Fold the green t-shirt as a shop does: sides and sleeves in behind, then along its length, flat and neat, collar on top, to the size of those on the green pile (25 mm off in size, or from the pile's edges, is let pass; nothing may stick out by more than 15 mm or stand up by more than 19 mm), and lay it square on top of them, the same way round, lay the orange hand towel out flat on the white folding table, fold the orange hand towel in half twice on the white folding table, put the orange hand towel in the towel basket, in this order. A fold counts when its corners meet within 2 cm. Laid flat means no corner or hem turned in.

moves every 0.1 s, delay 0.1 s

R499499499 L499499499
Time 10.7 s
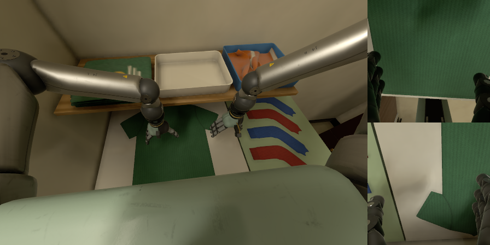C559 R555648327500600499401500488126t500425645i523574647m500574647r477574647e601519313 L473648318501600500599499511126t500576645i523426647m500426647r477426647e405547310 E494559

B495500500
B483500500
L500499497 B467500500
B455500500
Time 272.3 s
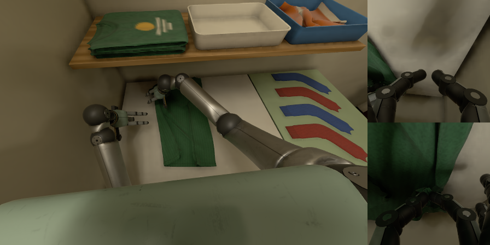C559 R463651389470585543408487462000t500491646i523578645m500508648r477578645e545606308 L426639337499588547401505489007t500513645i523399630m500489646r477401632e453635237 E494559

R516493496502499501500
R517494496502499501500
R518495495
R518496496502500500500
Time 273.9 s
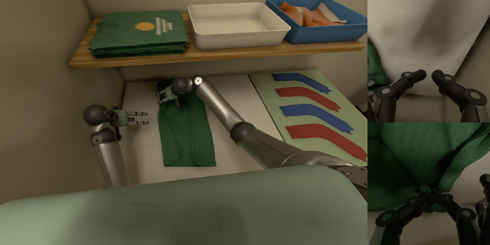C559 R479648386467582547410487458000t500491646i523577645m500508648r477577645e559612303 L426639337499588547401505489007t500513645i523399630m500489646r477401632e453635237 E494559

R515500497500499500500
R515501497500499500500
R516502497501499500500
R515502496500498501500
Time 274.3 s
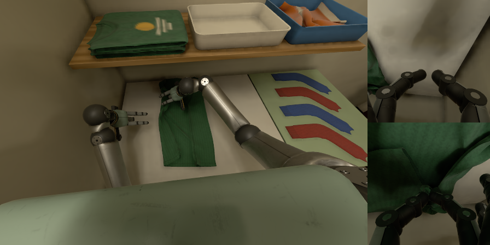C559 R485649385466582547410488457000t500491646i523577645m500508648r477577645e563613302 L426639337499588547401505489007t500513645i523399630m500489646r477401632e453635237 E494559

R514503496499498501500
R513504497498498501500
R512506498498498501500
R512507498498498500500
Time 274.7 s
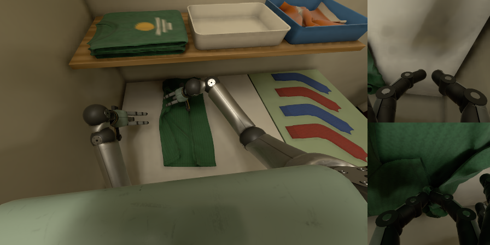C559 R491651384464582544412485455000t500491646i523577645m500508648r477577645e567615300 L426639337499588547401505489007t500513645i523399630m500489646r477401632e453635237 E494559

R511506498498499500500
R507504498
R503502498
R501500499500499500500
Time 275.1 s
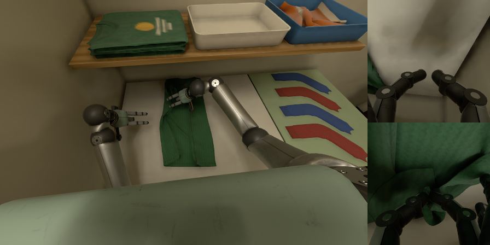C559 R494654384463583542413484454000t500491646i523577645m500508648r477577645e570615299 L426639337499588547401505489007t500513645i523399630m500489646r477401632e453635237 E494559

hold
R500499499500500500500
R500499499 L500500499
hold
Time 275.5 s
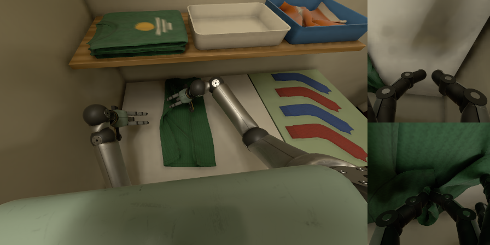C559 R494654384462583542413484453000t500491646i523577645m500508648r477577645e570615299 L426639337499588547401505489007t500513645i523399630m500489646r477401632e453635237 E494559

R499499500
hold
hold
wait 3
R500501498499500500500
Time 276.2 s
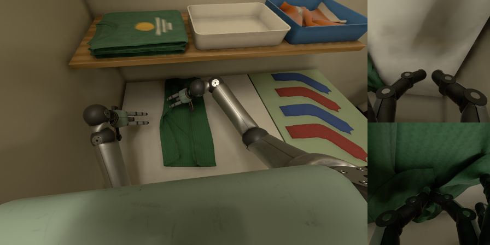C559 R494654384463583542413484454000t500491646i523577645m500508648r477577645e570615299 L426640337499588547401505489007t500513645i523399630m500489646r477401632e453635237 E494559

R500504498498500500500
R500505498497499500500
R500505498497499501500
R500505498497499501500
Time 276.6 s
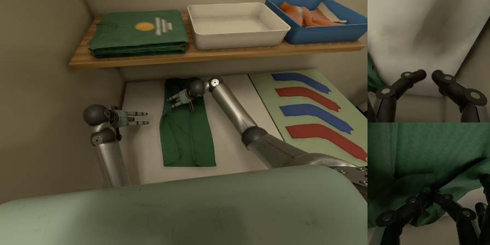C559 R494656384462584539413482453000t500491646i523577645m500508648r477577645e569614300 L426640337499588547401505489007t500513645i523399630m500489646r477401632e453635237 E494559

R500505498
R500502499499500500500
hold
hold
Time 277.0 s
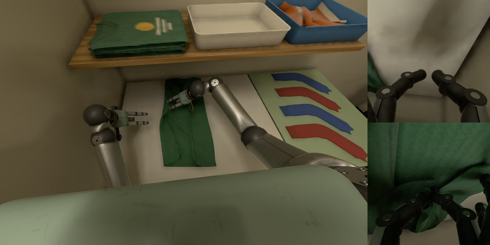C559 R494658383461585536414480453000t500491646i523577645m500508648r477577645e569614300 L426640337499588547401505489007t500513645i523399630m500489646r477401632e453635237 E494559

hold
Rt500533478i500502499m500453462r500502499
Rt500519488i500510495m500470479r500510495
Rt500497497i500517490m500497495r500517490
Rt500487499m500512498
Rt500485500i500513491m500514499r500513491
Rt500484501i500510493m500516501r500510493
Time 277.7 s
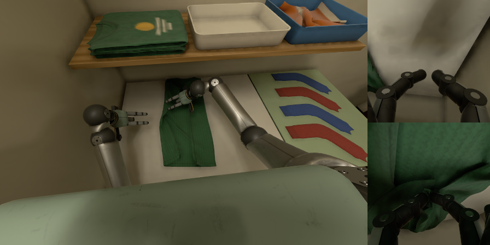C559 R494658383461585536414481454008t500486644i523592637m500512645r477592637e568614300 L426640337499588547401505489007t500513645i523399630m500489646r477401632e453635237 E494559

Rt500493501i500508494m500507501r500508494
Rt500498500i500506495r500506496
Rt500501500m500499500
hold
